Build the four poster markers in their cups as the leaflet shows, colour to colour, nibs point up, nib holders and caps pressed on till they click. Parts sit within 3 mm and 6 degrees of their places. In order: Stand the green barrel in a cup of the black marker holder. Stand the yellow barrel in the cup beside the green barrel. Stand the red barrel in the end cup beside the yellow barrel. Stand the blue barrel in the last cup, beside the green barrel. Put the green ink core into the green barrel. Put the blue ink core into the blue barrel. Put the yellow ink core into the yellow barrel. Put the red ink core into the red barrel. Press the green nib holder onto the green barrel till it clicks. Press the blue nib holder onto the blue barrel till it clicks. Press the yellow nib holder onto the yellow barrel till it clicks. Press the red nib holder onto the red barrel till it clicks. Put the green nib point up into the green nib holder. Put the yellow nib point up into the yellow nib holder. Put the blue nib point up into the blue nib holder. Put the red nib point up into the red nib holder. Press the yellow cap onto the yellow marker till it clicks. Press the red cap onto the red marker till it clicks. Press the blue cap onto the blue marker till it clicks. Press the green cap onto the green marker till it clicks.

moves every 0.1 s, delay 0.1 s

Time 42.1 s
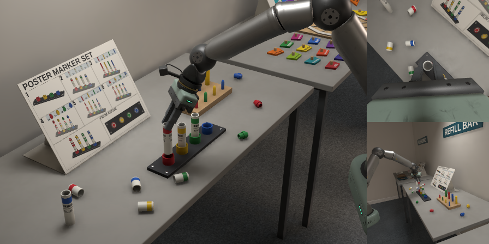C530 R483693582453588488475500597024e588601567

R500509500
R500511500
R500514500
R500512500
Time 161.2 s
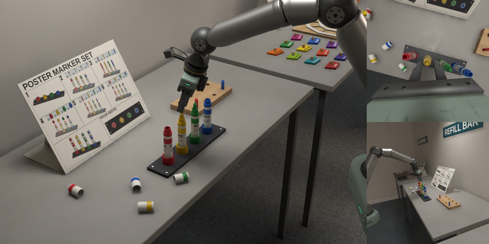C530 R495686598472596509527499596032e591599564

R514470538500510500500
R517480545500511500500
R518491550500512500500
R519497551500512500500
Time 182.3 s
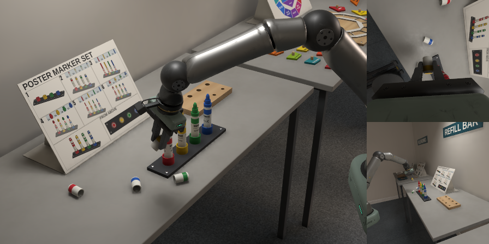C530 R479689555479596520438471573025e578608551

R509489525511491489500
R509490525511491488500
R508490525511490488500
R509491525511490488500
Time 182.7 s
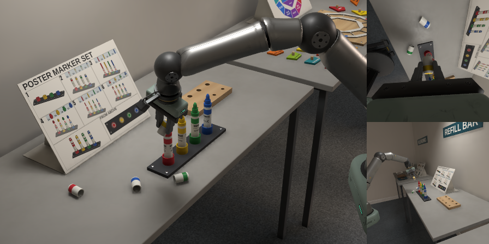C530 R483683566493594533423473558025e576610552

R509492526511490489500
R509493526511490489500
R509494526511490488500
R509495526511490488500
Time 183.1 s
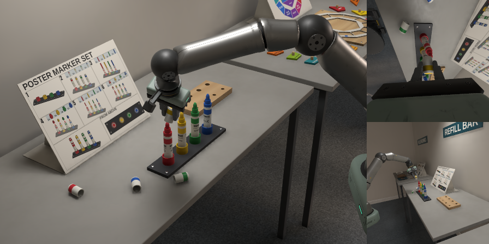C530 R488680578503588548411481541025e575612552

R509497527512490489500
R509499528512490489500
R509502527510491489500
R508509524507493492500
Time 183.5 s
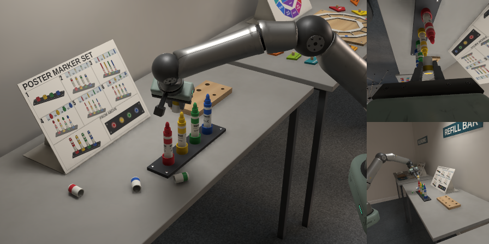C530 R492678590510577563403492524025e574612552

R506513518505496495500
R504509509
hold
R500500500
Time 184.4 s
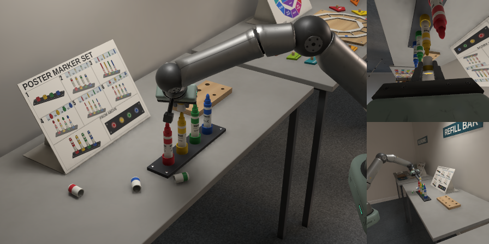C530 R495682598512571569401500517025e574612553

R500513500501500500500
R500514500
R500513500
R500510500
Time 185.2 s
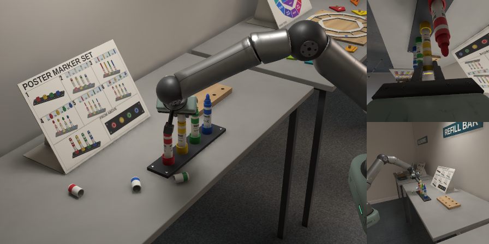C530 R495692598512570570401500517025e571615553

hold
hold
R500503500e499502496
R500506500
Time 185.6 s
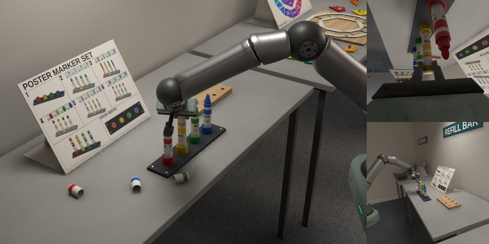C530 R495692598512570570401500517025e571615553

R500509500
R500510500499500499500
R500510500
hold
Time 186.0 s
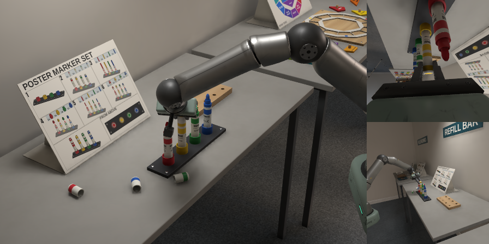C530 R495693598512570571401500517025e571616551

R500506501
R500501501
R500498501
R500496500
R500496500
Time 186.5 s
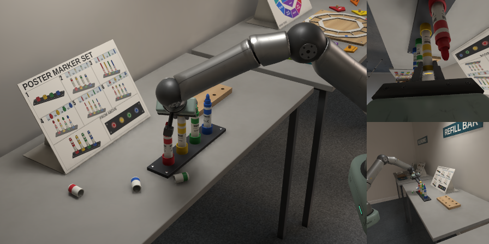C530 R495693598512571570401500517025e571616552

hold
hold
R500502500
R500504500
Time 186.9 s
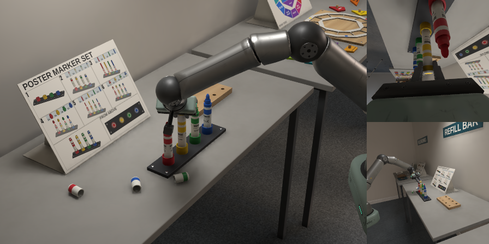C530 R495692598512571570401500517025e571616552

R500503500
R500501500500500500519
hold
hold
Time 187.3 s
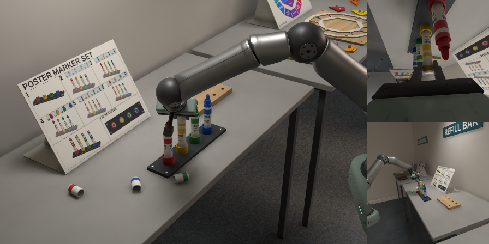C530 R495693598512571570401500517042e571616552

hold
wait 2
R500487500
R498473498500498500517
R492462492501493501500
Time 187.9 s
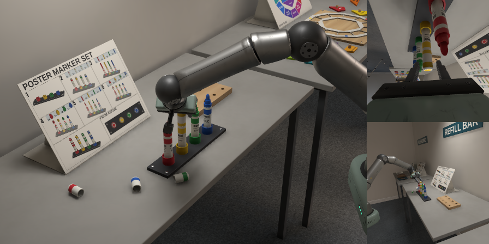C530 R495689598512571570401500517047e572615552

R485458486502488501500
R478463478502484501500
R471472473502483501500
R466482469502482501500
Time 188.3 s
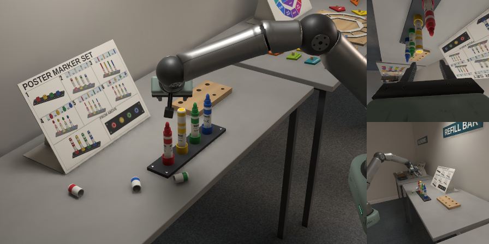C530 R487672590497569572400499497061e576610550

R464491466502482501500
R463497466502482501500
R461504466502482502500
R462509468502482502500
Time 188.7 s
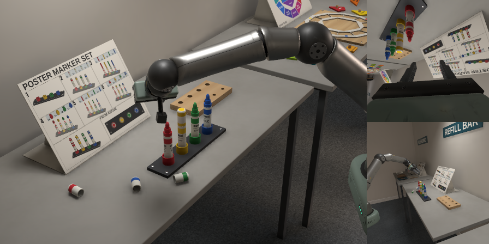C530 R470668576476567570405498469061e573614545

R462513469502482502500
R462518470502482502500
R463522472502481501500
R463526474502481501500
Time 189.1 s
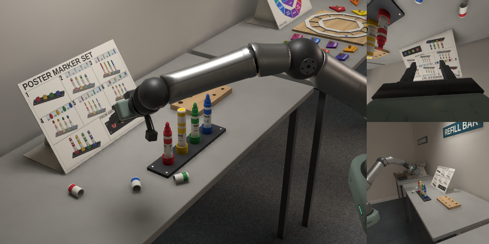C530 R453675562456564563417498445061e567622542

R464528477501482502500
R465532479501482502500
R467534482502481502500
R469539485502481502500
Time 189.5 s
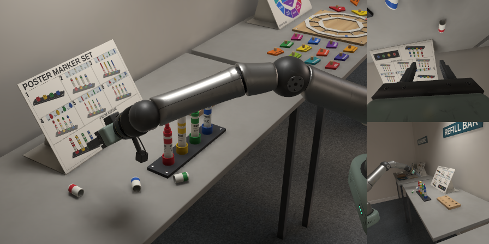C530 R437688553439562550435499424061e560633541

R471541489501482502500
R474543493501483501500
R477544497502484501500
R482537500501490501500
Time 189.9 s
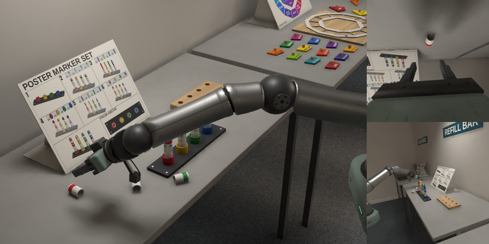C530 R424706548427560534458500409061e554647543

R488527503500495501500
R494515502
hold
hold
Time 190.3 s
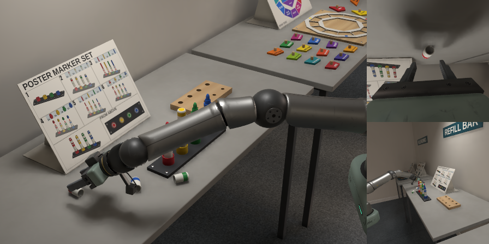C530 R420716549424559529465500406061e551658545

hold
R497509501
R494517502
R493521503
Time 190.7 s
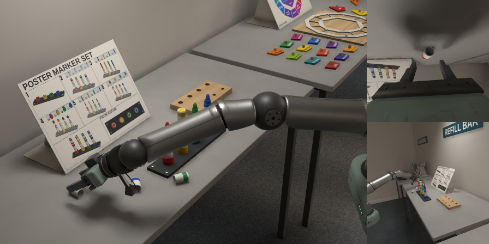C530 R419718549424559529465500406061e550660545

R494516503
R496510502
R498505501
R500502500
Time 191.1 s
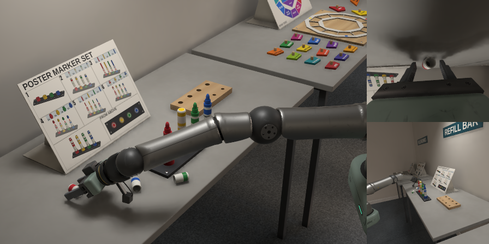C530 R417724550424559529465500406061e549671546

hold
hold
R500500500500501500460
R500500500500501500460
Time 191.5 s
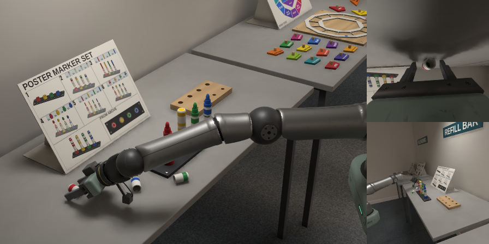C530 R417725550424559529465500406058e549671546

R500500500500500500460
R500501500500500500490
R500500500500500500490
R500500500500500500490
hold
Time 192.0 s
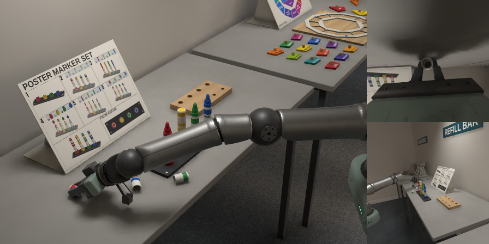C530 R417725550424558529464500407025e549672545

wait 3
R504487499500501499500
R509476497499504498500
R521474493498510496500
R531482489497515495500
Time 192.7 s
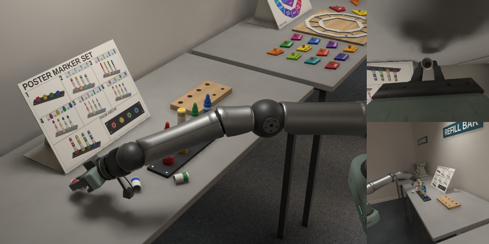C530 R420718549427560532460500409025e550665545

R538486487497518495500
R540492487498519495500
R540496486500519497500
R540499486501519498500
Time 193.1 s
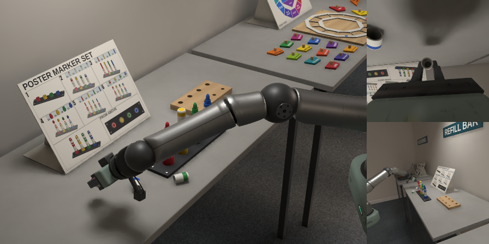C530 R436713543441566547437500422025e554650537

R540502487502520499500
R541505487503520501500
R540509486504519503500
R537513487505517503500e506506480
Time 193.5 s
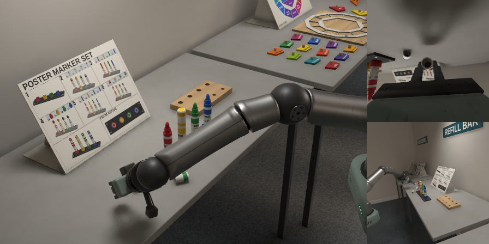C530 R454714537457564564417501444025e559644526

R527518490504513502500
R517521494503508502500
R509518497501504501500
R503514499
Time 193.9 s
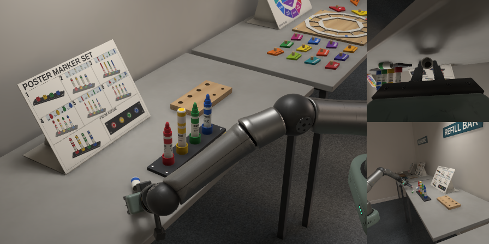C530 R464722533466559574409500458025e561648519

R500509500
R500505500
R500502500
hold
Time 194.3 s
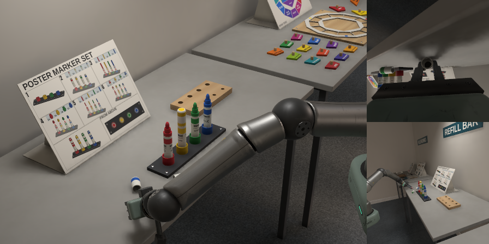C530 R465725533467559574409500459025e560650518

hold
R500501500500500500524
hold
hold
hold
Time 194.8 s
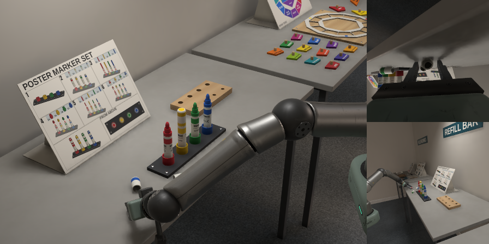C530 R465725533467559574409500459049e560651518

hold
hold
hold
R500493500498500499500
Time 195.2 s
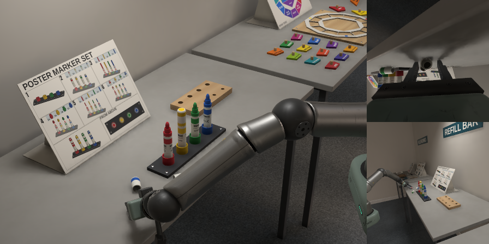C530 R465725533467559574409500459049e560651518

R500486500495500497504
R500488500491500495500
R500494499487500494500
R501496500485500493500
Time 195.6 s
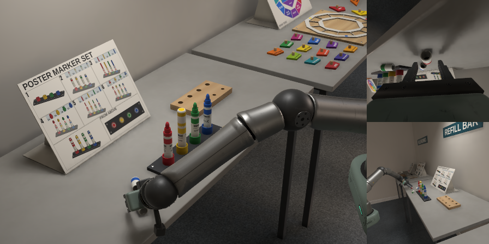C530 R465721532470568567409501459053e560646522

R501496500485500492500
R500496499485500493500
R500496499485500493500
R501496499484500493500
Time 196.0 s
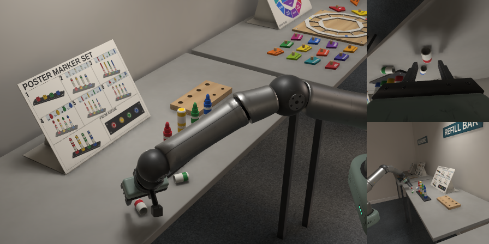C530 R465719532478584549409500458053e559641531

R501496499484500492500
R501495499485500492500
R500496499485500493500
R501498499485500493500
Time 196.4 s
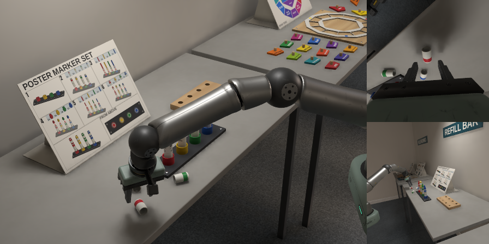C530 R465717532488595527409501458053e557641541

R502500499485500493500
R501503499485500493500
R500504499487500494500
R500504499492500496500
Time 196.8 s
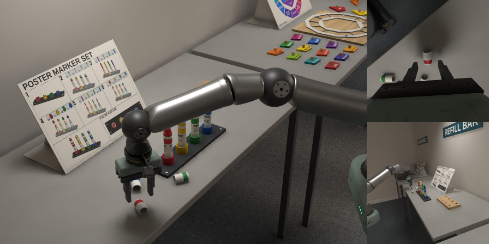C530 R466717531498600505409500458053e554645549

hold
hold
hold
R500509500
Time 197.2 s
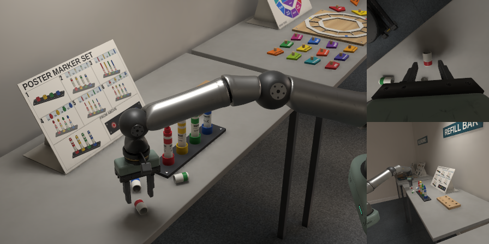C530 R466718531500600500409500458053e553648551

R501517500
R500519500
R500516501
R500511500
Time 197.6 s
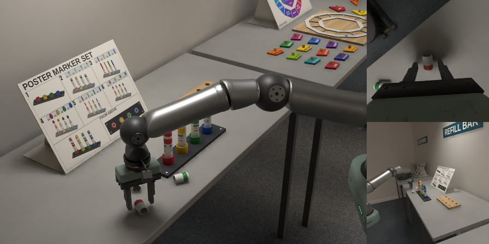C530 R466725531500600500409500458053e553650551

R500505500
hold
hold
R500500500500500500460
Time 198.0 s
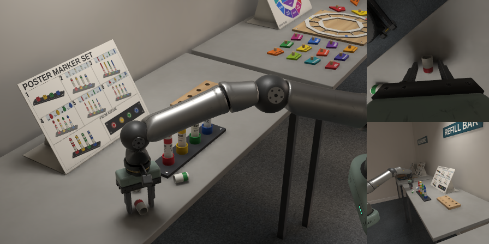C530 R466727531500600500409500458053e552651552

R500500500500500500460
R500500500500500500463
hold
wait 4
R500488501501500500500
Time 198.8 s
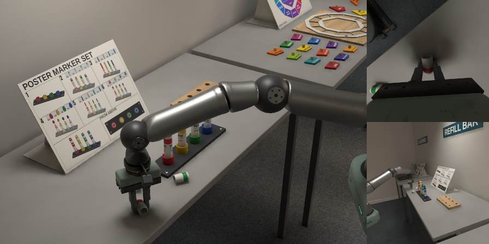C530 R466727531500600500409500458025e552651552

R501475502504500501500
R501469504509501503500
R502470507514502504500
R503472510517503505500
